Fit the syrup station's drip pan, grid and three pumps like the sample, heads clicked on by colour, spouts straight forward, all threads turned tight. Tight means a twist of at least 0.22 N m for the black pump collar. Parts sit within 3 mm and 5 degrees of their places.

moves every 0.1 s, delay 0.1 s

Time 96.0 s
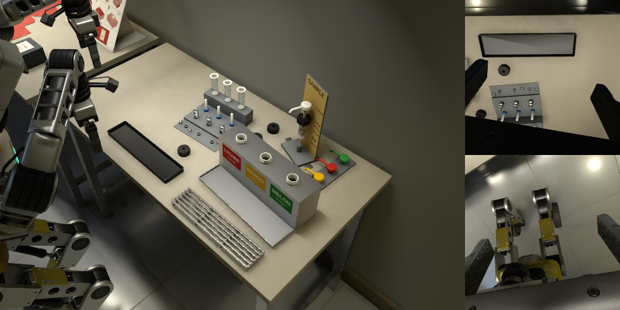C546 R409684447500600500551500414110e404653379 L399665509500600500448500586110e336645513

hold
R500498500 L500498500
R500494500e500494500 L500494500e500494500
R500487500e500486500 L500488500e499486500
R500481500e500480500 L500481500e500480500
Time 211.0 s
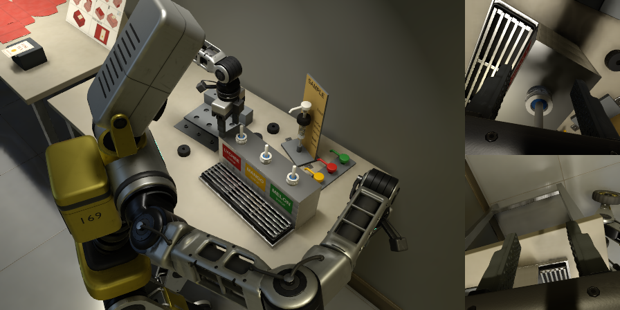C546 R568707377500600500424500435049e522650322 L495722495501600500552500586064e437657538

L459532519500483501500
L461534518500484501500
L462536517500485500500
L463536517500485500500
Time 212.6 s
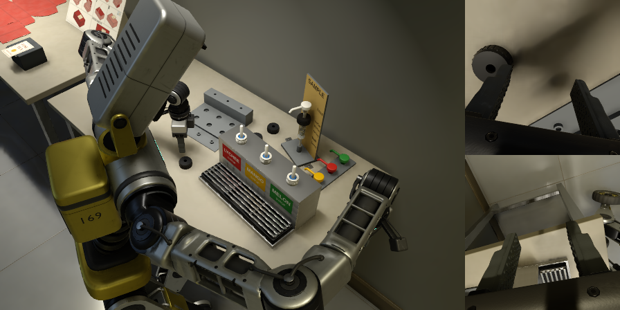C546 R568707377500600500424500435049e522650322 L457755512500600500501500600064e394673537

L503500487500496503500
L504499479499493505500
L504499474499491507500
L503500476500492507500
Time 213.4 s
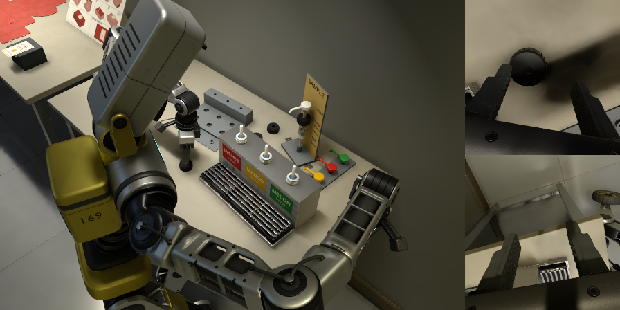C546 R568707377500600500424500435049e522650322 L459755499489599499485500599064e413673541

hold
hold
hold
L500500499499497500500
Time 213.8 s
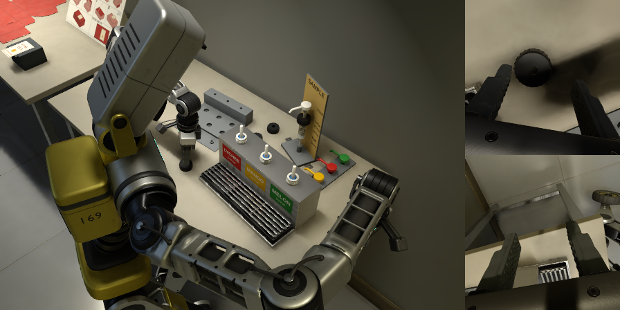C546 R568707377500600500424500435049e522650322 L459755498488599498484500599064e415673541

L500500497499493500500
L500501495500490500500
L500501494500490500500
L501500496500492500500
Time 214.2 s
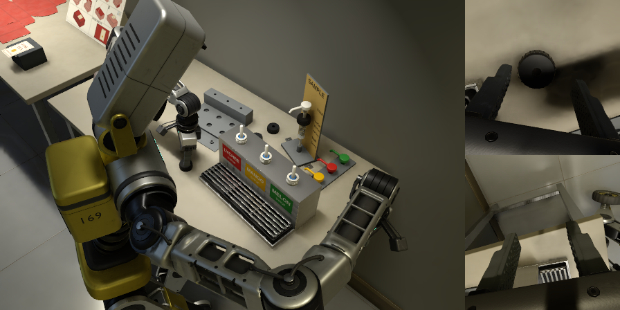C546 R568707377500600500424500435049e522650322 L459755496488599496473500596064e414673541

L501500498499495500500
L500500499
hold
hold
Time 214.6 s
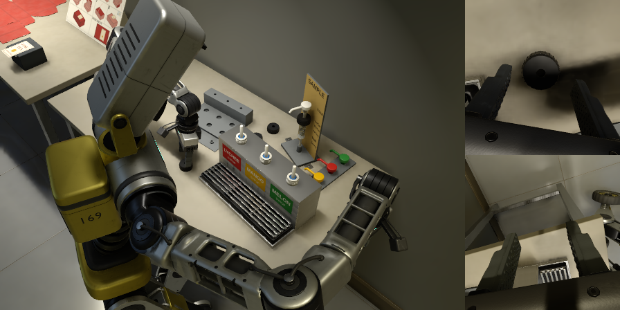C546 R568707377500600500424500435049e522650322 L460755495488599495467501594064e415674541

hold
L500507500501500500500
L501513500
L501518500501499501500e511502502
L500518500e511502501
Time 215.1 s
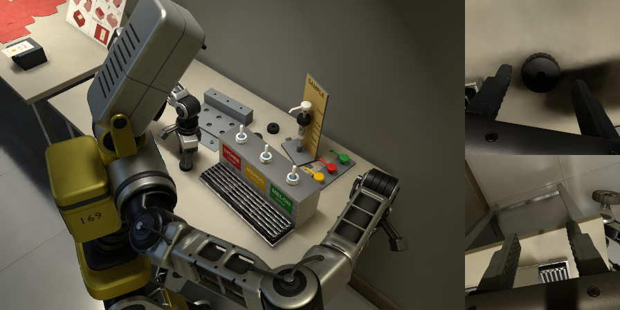C546 R568707377500600500424500435049e522650322 L460757495488599496467500594064e416675541

L500514500500500500500
L500509500
hold
L500501500
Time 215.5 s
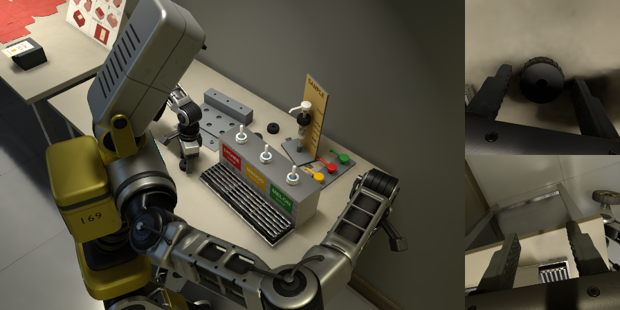C546 R568707377500600500424500435049e522650322 L460764495487599496467500594064e420676541

hold
L500500500500500500477
hold
hold
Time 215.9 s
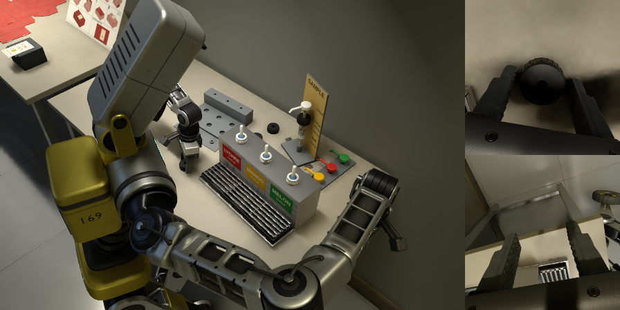C546 R568707377500600500424500435049e522650322 L460764495487599496467500594043e420676541

hold
hold
L500500500500500500497
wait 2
L501491500
L503479500500499500500
L510466499500497500500
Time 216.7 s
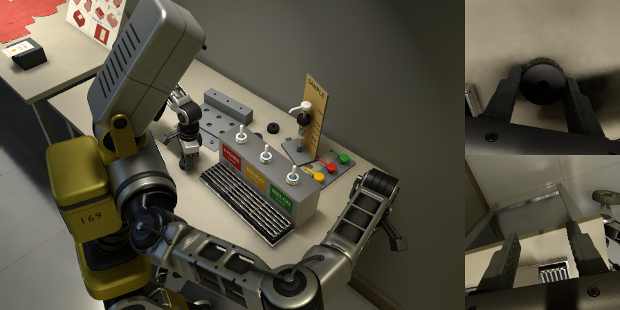C546 R568707377500600500424500435049e522650322 L460761495487599496466500594043e419675541

L516458498500495500500
L523455497500493500500
L526455497500492500500
L528456497500491500500e519480499
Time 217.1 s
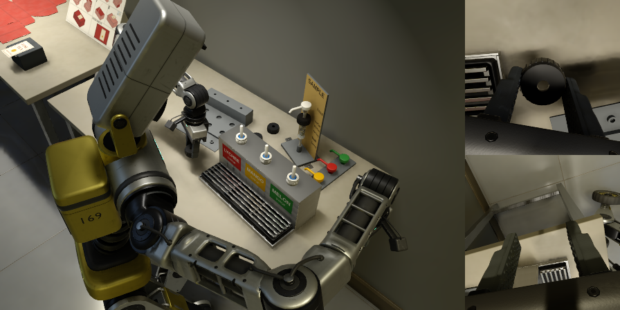C546 R568707377500600500424500435049e522650322 L468744495488599495459500591043e419671541

L529457497500491500500
L532458497500490500500
L533460496500490500500
L534463496500489500500
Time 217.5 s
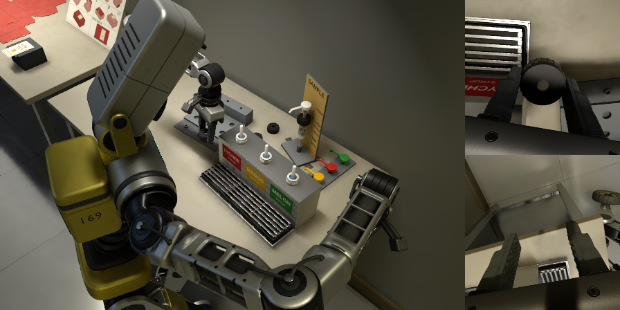C546 R568707377500600500424500435049e522650322 L480725493489599493446500584043e428663541

L533466496500489500500
L529472497500491500500
L524479498500493500500
L520487498500494500500
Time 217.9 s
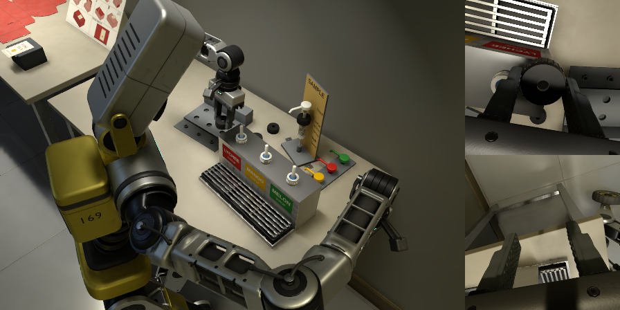C546 R568707377500600500424500435049e522650322 L493712492490599492435500576043e439656538

L519492498500494499500
L522496498500493500500e517493492
L526498498500492500500
L522499498500493500500
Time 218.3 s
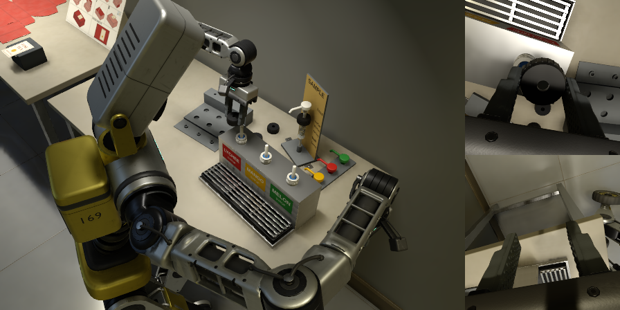C546 R568707377500600500424500435049e522650322 L502708491490599491428499569043e446654535

L514500498500496500500
L506501499500498499500
hold
hold
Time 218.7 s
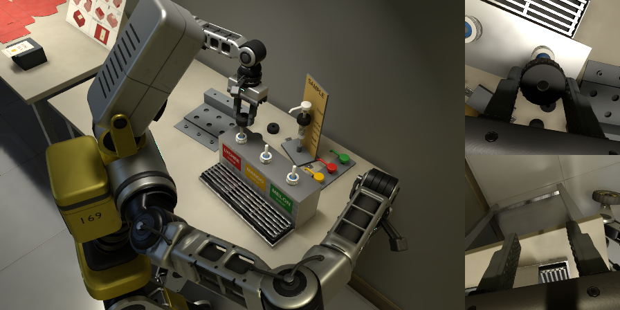C546 R568707377500600500424500435049e522650322 L508709490491599490424500565043e451653533

hold
L497509499
L495518497
L496522498
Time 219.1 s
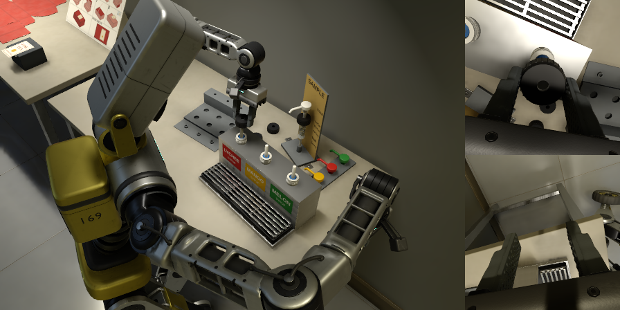C546 R568707377500600500424500435049e522650322 L507711490492599490424500565043e450654533

L499521499
L500520500
L500519500
L500515500
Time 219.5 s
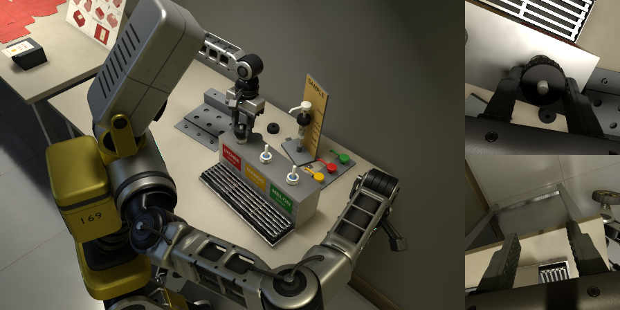C546 R568707377500600500424500435049e522650322 L506720490492599490424500565043e451657534

L500511500
L500506500
L499503500500500501508
L499503500500500501507
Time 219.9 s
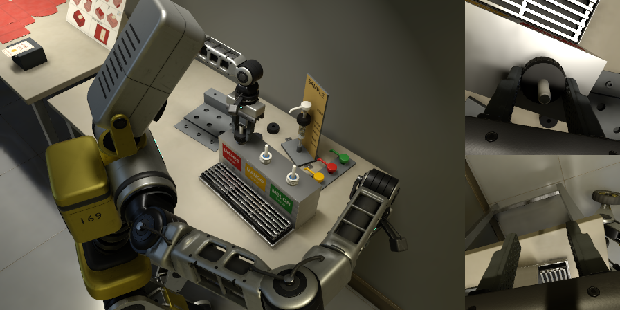C546 R568707377500600500424500435049e522650322 L507723489492599490424500565043e451659534

hold
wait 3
L499503500500500500521
hold
hold
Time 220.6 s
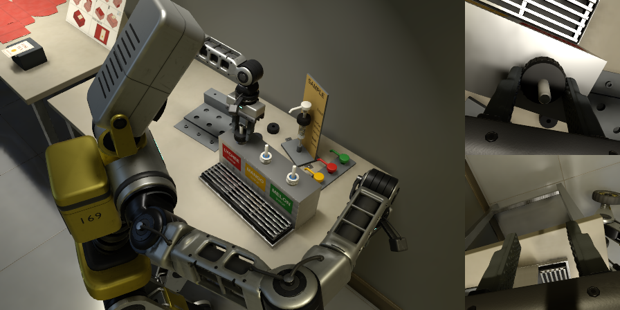C546 R568707377500600500424500435049e522650322 L507723489492599490424500565049e451660534

hold
L500499500501500499500
L500499501503500498500e500494499
L500499501505500496500
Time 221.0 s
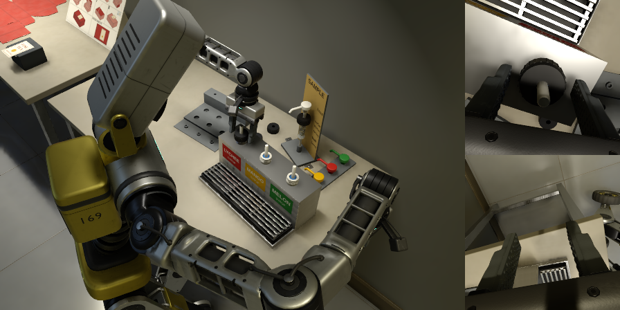C546 R568707377500600500424500435049e522650322 L506724489492599491424500565064e451660534

L500500500506501495500
L500500500505500495500
L500500500504500497500
L500500501502490498490
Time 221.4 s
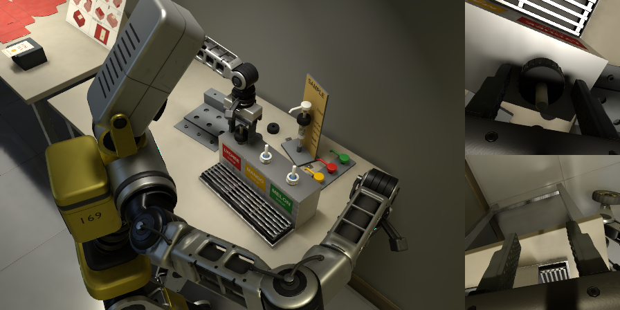C546 R568707377500600500424500435049e522650322 L506724489498600498424500565064e451658534

L500500500501473499500
L500500500500460500500
L500500500500456500500e501495498
L500500500500455500500
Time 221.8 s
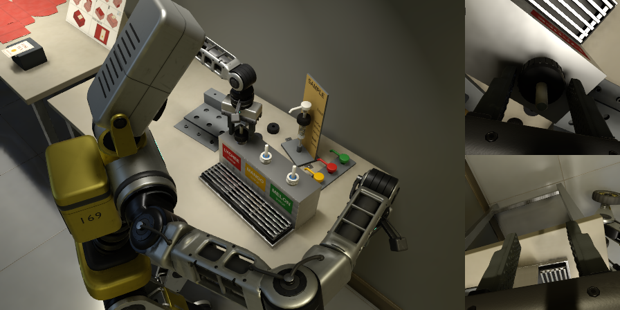C546 R568707377500600500424500435049e522650322 L506724490500600500407500536054e451657534

L500500500500455500500
L500500500500478500485
L500500500500517500500
L500500500500546500500e500500500
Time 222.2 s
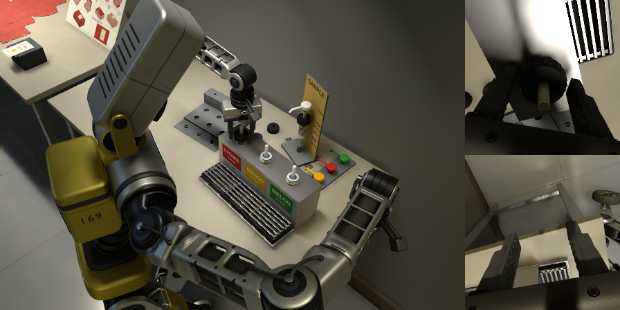C546 R568707377500600500424500435049e522650322 L506724490500600500401500483052e451656533

L500500500500555500500
L500500500500557500500
L499500500500557501493
L499500500500557501504e500503501
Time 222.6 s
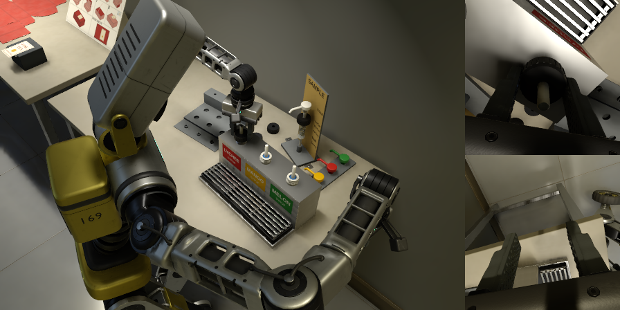C546 R568707377500600500424500435049e522650322 L507724490500600500415500553044e451657534

L498500501500556501500
L498500501500556501500e499501501
L498500501500557501500
L498500502500557500500
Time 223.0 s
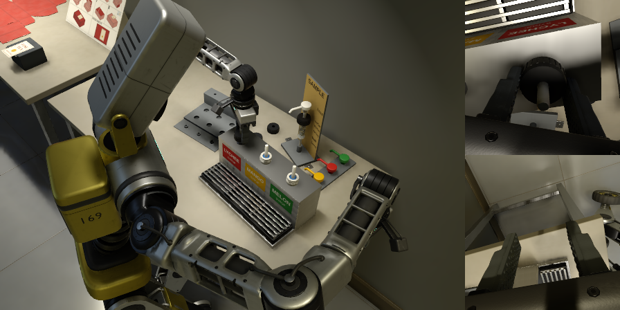C546 R568708377500600500424500435049e522650322 L507724489500600500482500598044e451658534

L498500502500557500500e498502501
L498500503501556501500
L498500503501556501500
L498500504501556501500e499502501
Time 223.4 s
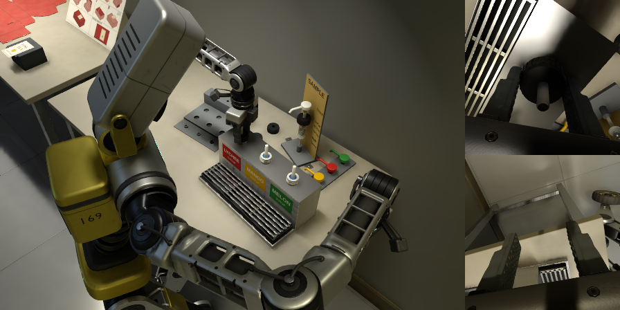C546 R568708377500600500424500435049e522650322 L507724489501600500560500580044e451660534

L498500504501557500500e498500501
L499500505501557500500e498501501
L499500505501556500500e498502501
L500500505501556500500e500502500
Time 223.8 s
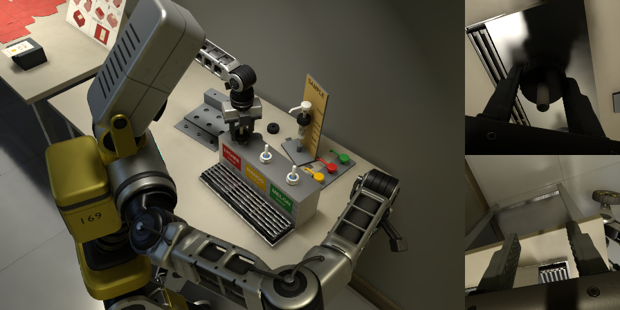C546 R568708377500600500424500435049e522650322 L506724488500600499600500509044e451661534

L500500505501556500500e500502500
L501500505501556499500e498501501
L501500505501556499500
L502500504501556499500
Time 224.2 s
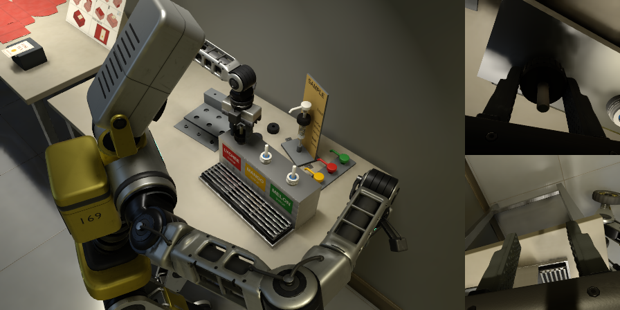C546 R568707377500600500424500435049e522650322 L506724489500600499574500433044e451661534

L502500504501556499500
L502500503500556499500e500502500
L502500503500557499500
L503500502500532499510
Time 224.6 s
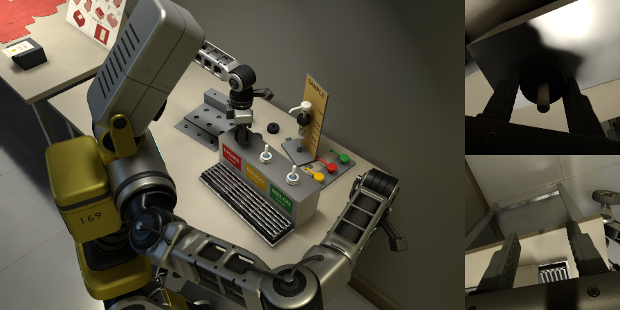C546 R568707377500600500424500435049e522650322 L506725489499600499501499400044e450663535

L503500502500488499500e499497500
L502500501500455499500
L500500500500444500500
L499500500500443500500
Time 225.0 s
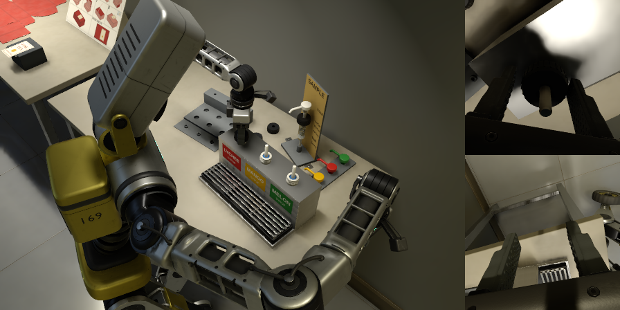C546 R568708377500600500424500435049e522650322 L507725490500600500503500400054e450662535

L500500501500444500500e501497499
L500500500500444500500
L500500500500443500500
L500500500500443500500e501498499
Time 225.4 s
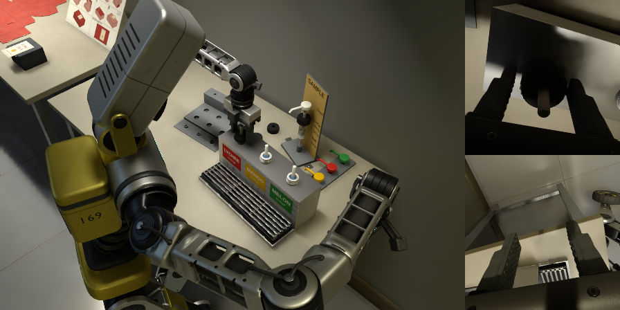C546 R568707377500600500424500435049e522650322 L507725490500600500576500435054e450662535

L500500500500443500500
L500500500500444500500e499495500
L500500500500444500500
L500500500500443500500
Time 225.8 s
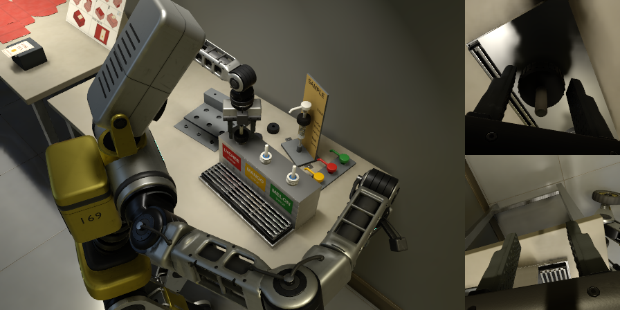C546 R568707377500600500424500435049e522650322 L506725490500600500599500512054e450661534

L500500500500443500500
L500500500500444500500e501497499
L500500500500444500500
L500500500500443500500e499495500
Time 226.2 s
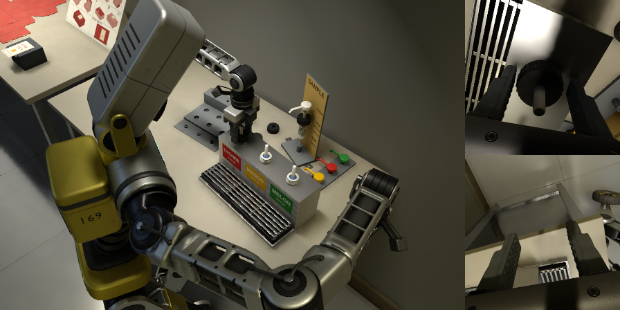C546 R568707377500600500424500435049e522650322 L506725490500600500559500581054e451660534

L499500500500443500500
L500500500500444500500
L500500500500444500500e499496500
L500500500500443500500
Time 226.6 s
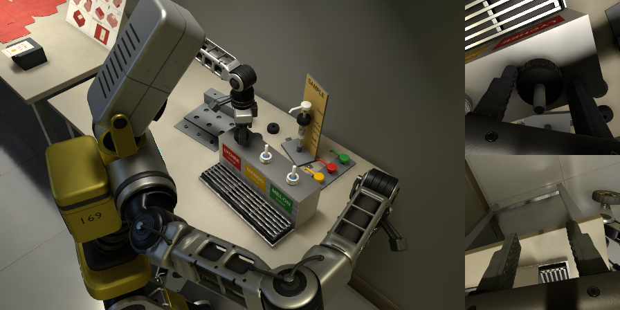C546 R568707377500600500424500435049e522650322 L506725490500600500480500598054e451659534

L500499499500443500500
L500500499500444500500
L500500500500444500500e500495499
L500500500500443500500
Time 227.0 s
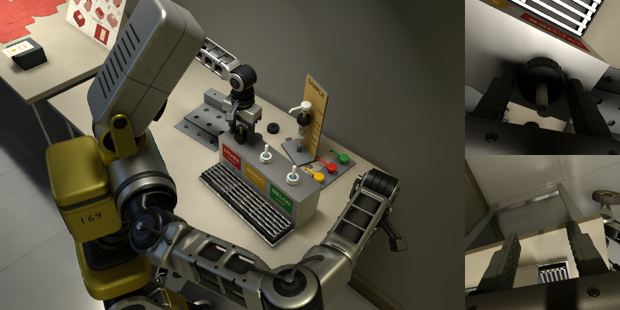C546 R568707377500600500424500435049e522650322 L506725490499600500415500552054e451658534

L500500500500443500500
L500500500500456500500
L500500501500478500500
hold
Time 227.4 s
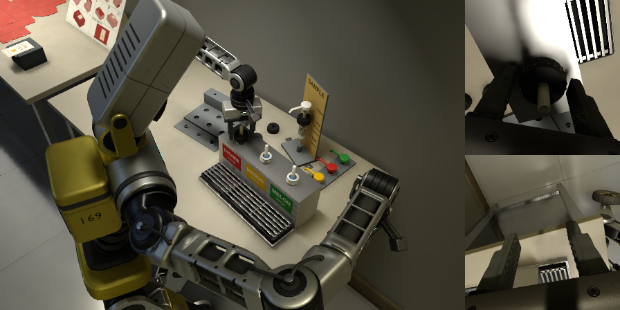C546 R568707377500600500424500435049e522650322 L506725490499600500402499478054e451657534

hold
hold
L500500500500523500485e501498499
L500500500500546500500
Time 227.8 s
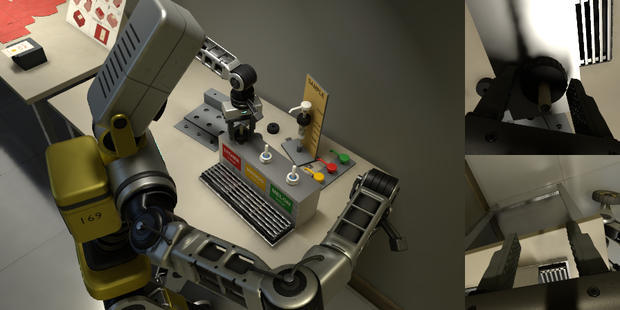C546 R568707377500600500424500435049e522650322 L506725490499600500404499473054e451657534

L500500499500556500500
L500501500500556500500e501503500
L500501500500556500500
L500500500500557500500
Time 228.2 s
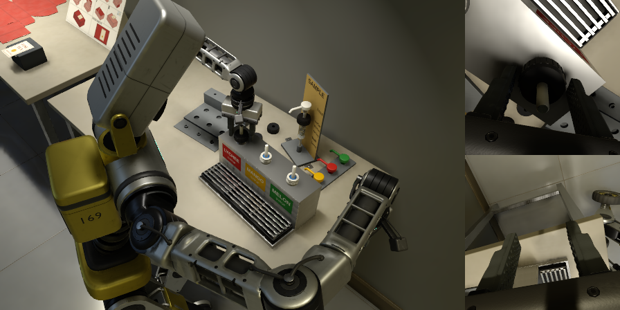C546 R568707377500600500424500435049e522650322 L506725490499600500410499544054e451657534

L498500500500557500500e500502500
L498500501500557501500
L498500501500556501494
L498500502500556501500
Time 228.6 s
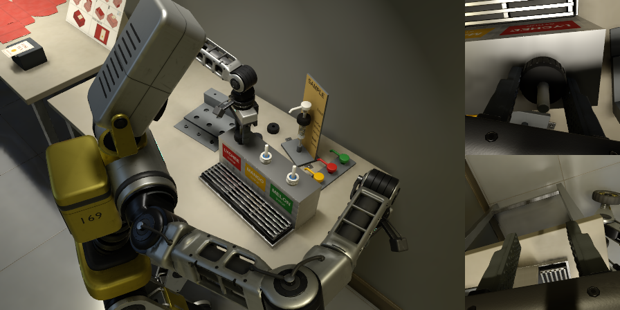C546 R568708377500600500424500435049e522650322 L507725489500600500472500596043e451659534

L497500502501557500500e498501501
L497500503501557500500
L498500503501556501500
L498500504501556501500e500502500
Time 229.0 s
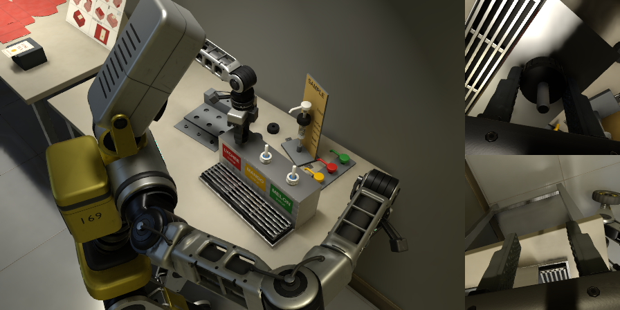C546 R568708377500600500424500435049e522650322 L507725489501600500552500585043e451660534

L498500504501557500500e499500500
L499500505501557500500e498500501
L499500505501556500500e498501501
L500500505501556500500e500502500
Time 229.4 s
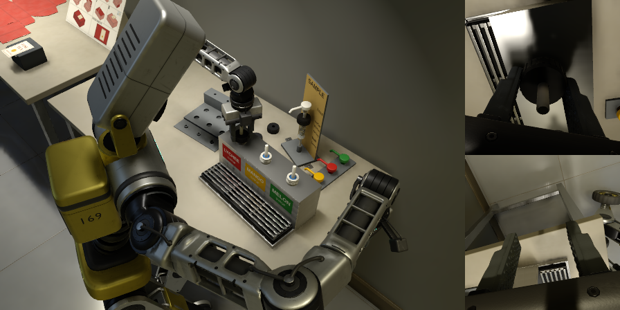C546 R568707377500600500424500435049e522650322 L506725488500600499598500519043e451661534

L500500504501556500500e500502500
L501500504501556499500e500502500
L501500504501556499500e498501501
L501500504501556499500e498501501
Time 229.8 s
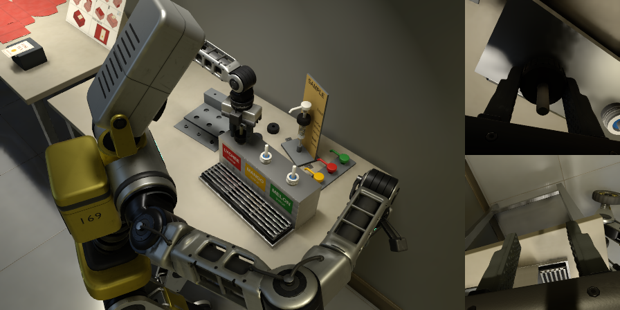C546 R568707377500600500424500435049e522650322 L506725489500600499581500441043e451662534

L502500504501556499500e500502500
L502500503500557499500e499502501
L502500503500557499500
L502500503500549499511
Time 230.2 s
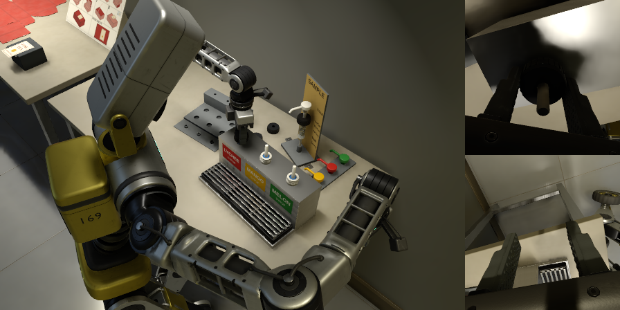C546 R568707377500600500424500435049e522650322 L506725489499600500511500401043e451662535

L502500502500510499500
L502500501500469499500e499497500
L500500500500448500500
L500500500500443500500
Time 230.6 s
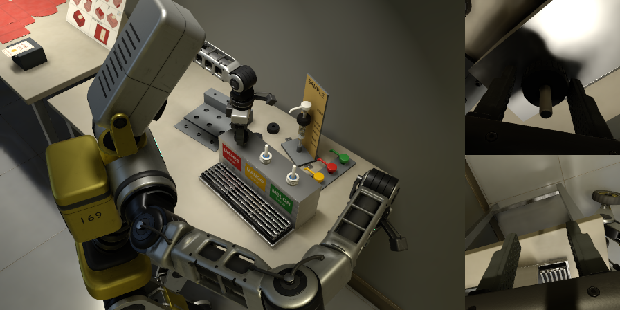C546 R568708377500600500424500435049e522650322 L507725490500600500493500400054e451663535

L500500500500443500500
L500500500500443500500e498496501
L500500500500444500500
L500500500500444500500
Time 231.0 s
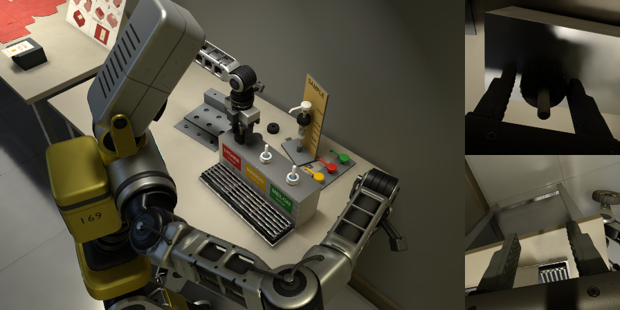C546 R568707377500600500424500435049e522650322 L506725490500600500569500427054e450662535

L500500500500443500500e501497499
L500500500500443500500
L500500500500444500500
L500500500500444500500
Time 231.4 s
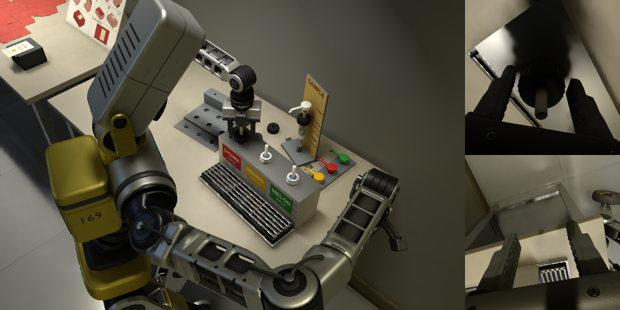C546 R568707377500600500424500435049e522650322 L507725490500600500600500501054e451661534

L500500500500443500500e502496498
L500500500500443500500
L500500500500443500500
L500500500500443500500e501498499
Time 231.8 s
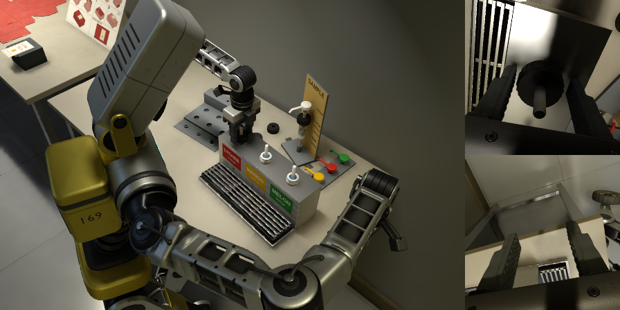C546 R568708377500600500424500435049e522650322 L507725490500600500567500574054e451660534

L500500500500444500500
L500499500500444500500
L500500500500443500500e501497499
L500500500500443500500
